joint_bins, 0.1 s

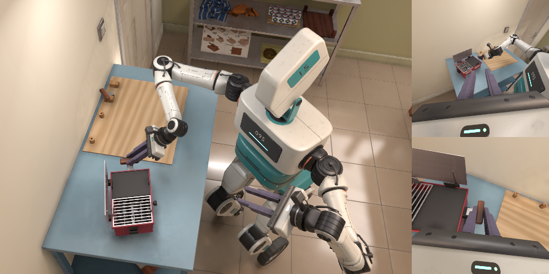R joints 90 57 -93 127 -137 94 97, 519 -305 116, 62 -34 -70, -47 -88 0, 20. L joints 87 59 -30 97 -52 91 -3, 409 189 444, 20 -85 -49, -91 -35 23, 30. Torso joints 288. Base. Camera 892 489 1434, -42 -43 -80, -79 61 8

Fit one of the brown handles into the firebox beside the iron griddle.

128 128 128 128 128 128 128 82 128 128 128 128 128 128 128 59 128 128 128 128
